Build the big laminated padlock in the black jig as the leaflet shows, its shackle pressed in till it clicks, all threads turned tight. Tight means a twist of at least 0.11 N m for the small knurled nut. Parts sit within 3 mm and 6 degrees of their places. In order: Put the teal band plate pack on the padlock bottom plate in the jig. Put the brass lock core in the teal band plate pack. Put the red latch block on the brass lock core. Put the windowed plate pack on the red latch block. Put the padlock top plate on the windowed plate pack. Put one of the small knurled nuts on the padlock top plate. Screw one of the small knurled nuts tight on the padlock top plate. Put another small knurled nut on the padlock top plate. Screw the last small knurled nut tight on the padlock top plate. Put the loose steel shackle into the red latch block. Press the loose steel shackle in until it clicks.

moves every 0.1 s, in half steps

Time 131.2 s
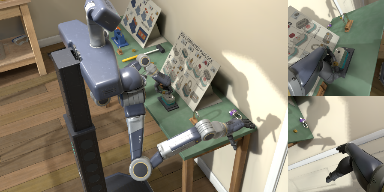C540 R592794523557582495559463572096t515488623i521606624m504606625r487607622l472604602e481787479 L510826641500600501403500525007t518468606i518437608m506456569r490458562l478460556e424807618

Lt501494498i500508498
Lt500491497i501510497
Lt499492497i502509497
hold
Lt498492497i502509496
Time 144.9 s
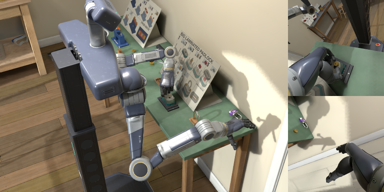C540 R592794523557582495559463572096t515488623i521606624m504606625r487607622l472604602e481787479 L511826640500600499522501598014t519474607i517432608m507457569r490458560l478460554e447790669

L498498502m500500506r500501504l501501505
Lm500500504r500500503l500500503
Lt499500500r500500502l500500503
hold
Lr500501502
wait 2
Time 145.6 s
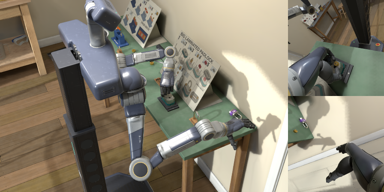C540 R592794523557582495559463572096t515488623i521606624m504606625r487607622l472604602e481787479 L511826640500600499522501598014t517474606i517432608m507457574r490460566l478461559e447789669

Ri499500500m500495500r500499500
Ri497500500m500471496r500482501l500495503
Ri496500500m501447477r501452490l503467506
Ri495500500m502449460r502439461l507440489
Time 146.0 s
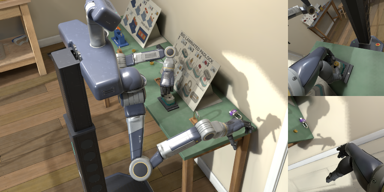C540 R592794523557582495559463571080t515488623i518605624m505561611r488569617l474580609e481787479 L511826640500600499522501598014t517474606i517432608m507457574r490460566l478461559e447789669

Rm502471457r502458450l507444459
Rm501491473l502473455
Rm500499490r501498482l501496474
Rm500499497
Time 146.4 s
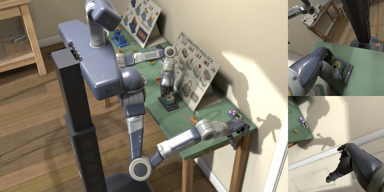C540 R592794523557582495559463571072t515488623i515605624m506544576r490540569l479539564e481787479 L511826640500600499522501598014t517474606i517432608m507457574r490460566l478461559e447789669

Rr500500495l500500496
Rr500500498l500501497
Rl500501497
hold
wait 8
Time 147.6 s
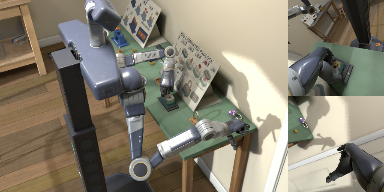C540 R592794523557582495559463572072t515488623i515605624m506543575r490540566l478539560e481787479 L511826640500600499522501598014t517474606i517432608m507457574r490460566l478461559e447789669

R498506516499500504500t500504501i500491502 L496482499e500490514
R497514532500502510500t500512502i500483499 L493464505500498498500e498478528
R498522552504504517500t500511501i500484497 L492450525501488494500e480470539
R498530568505506521500t500511499i500488489 L489444549500476490500e459466546
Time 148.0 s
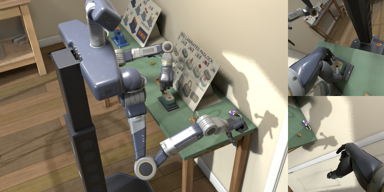C540 R592799531549587496564468570051t515499625i515587622m506543575r490540566l478539560e485788481 L511818644503600500516500599014t517474606i517432608m507457574r490460566l478461559e445786674

R498536583504508525500t500509493i501488484 L483452572498464486500e436478539
R497540589504508527500t500511487i501490488 L481464586499454482500e423498515
R497540589504508527500t500511484i501490494 L482470590499450480500e424510495
R497540587504508527500t501512489i501491499 L482472590499450480500
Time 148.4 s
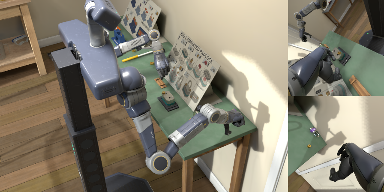C540 R591808551529596496574480565029t516514610i516573608m506543575r490540566l478539560e498790488 L508810662516599502481501598014t517474606i517432608m507457574r490460566l478461559e429784678

R499542585506508527500t501512494i501495499 L482472590501452480500
R499544585506508527500t501509498i500499499 L484474591501452480500
R499546585506508527500t500503499i501493498m500500498r500500499l501500499 L484474591501452482500
R500546581504506525500t500497500i500499501m500500499r500501500l501500500 L484474591499452482500
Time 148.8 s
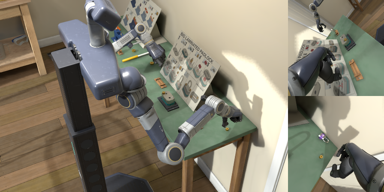C540 R590818569508600499580494560016t517524606i518566607m506543573r490540566l479539559e512789498 L505804683528595511448506585014t517474606i517432608m507457574r490460566l478461559e418788673

R499546563503506519500t500501500i500500501e541492537 L484472591501450480500
R498546542502504512500t500505499i500497499r500500499 L483472588501450480500
R497538520503502507500t501513496i502489495m500500497r500500497l500500497 L483472588501452480500
R497528504t501501500i500502500m500500501r500499500l500499500 L485474587501452480500
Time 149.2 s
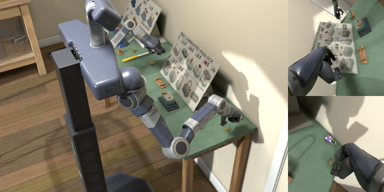C540 R590827578499600500582501557006t517531604i518560605m506543572r490540564l479540558e518788504 L502798704536590522422517560014t517474606i517432608m507457574r490460566l478461559e413791669

R498516498t500497501r500500501 L487478575501458482500
Rl500500502 L489480559500466486500
L493486544501474490500
L496490530501484494500
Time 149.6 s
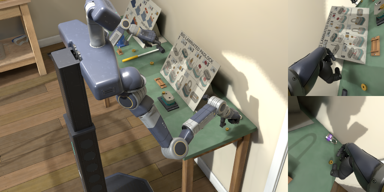C540 R590829578500600500582500557015t517526606i517568607m506543574r490540566l479539560e517789504 L500794716538587531412525540014t517474606i517432608m507457574r490460566l478461559e413793666

L496494514501492496500
L498496502
hold
hold
hold
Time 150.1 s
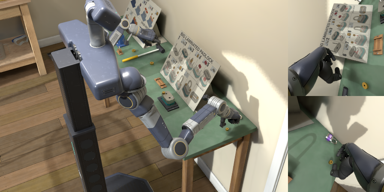C540 R590829578500600500582500557015t517526606i517568607m506543574r490540566l479539560e517789504 L500794718539586532411525538014t517474606i517432608m507457574r490460566l478461559e413793666

hold
R500500498 L501500496
hold
hold
hold
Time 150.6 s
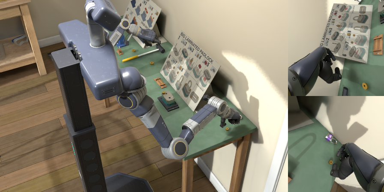C540 R590829577500600500582500557015t517526606i517568607m506543574r490540566l479539560e517789504 L500794717539586532411525538014t517474606i517432608m507457574r490460566l478461559e413793665

R498510498 L498498498
R501522496
R501532496 L498498498
R500536498
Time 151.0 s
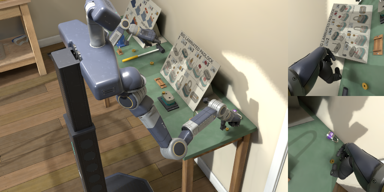C540 R590835577500600500582500558015t517526606i517568607m506543574r490540566l479539560e516790505 L500794717539586532411525538014t517474606i517432608m507457574r490460566l478461559e413793665

R498534500
R498528500
R498518500
R498510498
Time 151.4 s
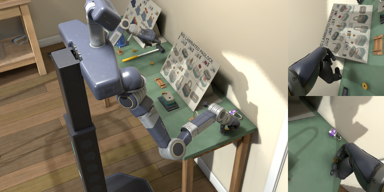C540 R590840577500600500582500557015t517526606i517568607m506543574r490540566l479539560e514791506 L500794717539586532411525538014t517474606i517432608m507457574r490460566l478461559e413793665

R498504498
hold
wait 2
Rt500505500i500495500
hold
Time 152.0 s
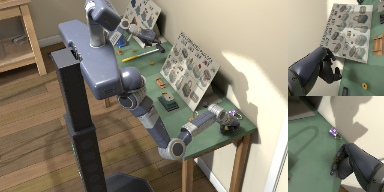C540 R590841577500600500582500557014t517527606i517567607m506543574r490540566l479539560e514792506 L500794717539586532411525538014t517474606i517432608m507457574r490460566l478461559e413793665

Ri501495500
Ri501495500
Ri500495500
Rt500502500i500495500
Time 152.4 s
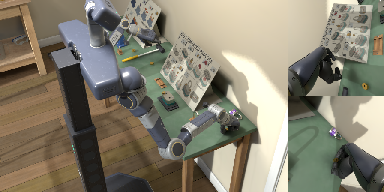C540 R590840577500600500582500557006t517531606i518561608m506543574r490540566l479539560e514792506 L500794717539586532411525538014t517474606i517432608m507457574r490460566l478461559e413793665

Rt500503500i500495500
Rt501502500i500499500
Rt501501499i501498499m500500499l500500499
Rt501503498i501496497m500500497r500500497l500500497
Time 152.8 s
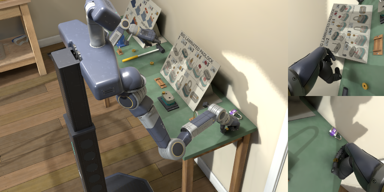C540 R590840577500600500582500557004t518532607i518559608m506543574r490540566l479539560e514792506 L500794717539586532411525538014t517474606i517432608m507457574r490460566l478461559e413793665

Rt500505497i501494496l501500497
Rm500500497r500500497
Rt500505498i501493497m500500497r500500497l501501498
Rm500500497r500500497l500500498
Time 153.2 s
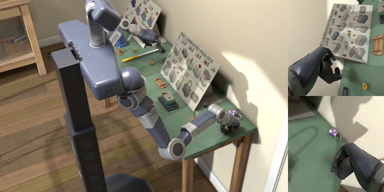C540 R590841577500600500582500557003t518533606i518559608m506543570r490540562l479540556e514792506 L500794717539586532411525538014t517474606i517432608m507457574r490460566l478461559e413793665

Rm500500497r500500497l500500498
Rm500500497r500500497l500500498
hold
R498490500m500500497r500501498l500501498
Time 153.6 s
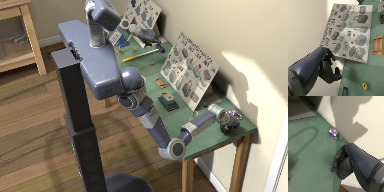C540 R590840577500600500582500557003t518533606i518559608m506543566r490540559l479540554e514792506 L500794717539586532411525538014t517474606i517432608m507457574r490460566l478461559e413793665

R498472500e511490494
R498446498e516482488
R496422497500498500500m500501498r499501499l500501499
R487408506500492500500
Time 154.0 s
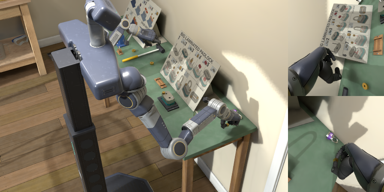C540 R590830577500600500582500558003t518533606i518559608m506544564r490541557l478541552e516789504 L500794717539586532411525538014t517474606i517432608m507457574r490460566l478461559e413793665

R470408522500482500500
R447426541498468500500m500501500r500501499l500500499
R427456556498456500500e520484499
R416482564500448500500e516490504
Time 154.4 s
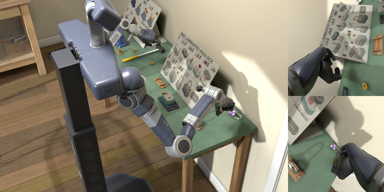C540 R580814586501600499567500575003t518533606i518559608m506545563r490542556l478542551e521785503 L500794717539586532411525538014t517474606i517432608m507457574r490460566l478461559e413793665

R413494568500444502500e514494512
R413498568500444502500e517494521
R413500568500444500500e518492525
R411500568502444500500e522490532
